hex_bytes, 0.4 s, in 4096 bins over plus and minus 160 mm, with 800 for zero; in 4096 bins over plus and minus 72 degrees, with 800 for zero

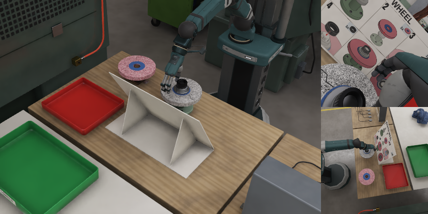R 89 1038 1339, 0 100 0, -57 0 -82, 70, tips 7 1 123, 21 86 125, 4 85 126. Base. Camera 1180, 2 65 76, 100 -4 0

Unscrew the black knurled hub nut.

9358A47FD8058027CE6CD832845805800800800800800800805800802
